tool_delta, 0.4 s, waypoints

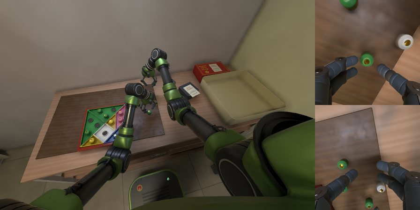R -61 591 633, 0 100 1, 100 0 7, 32, tips 0 -25 145, 12 24 147, -12 24 147. L -58 649 447, 0 100 0, 88 0 47, 33, tips 0 25 146, 12 -25 146, -12 -25 147. Base. Camera 714, 0 80 60, 100 0 0

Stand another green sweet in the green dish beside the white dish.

R500500500500500500499t500501500i500500500m500500500 L501500530500501500501t500500500i500500500m500500500 B500500500
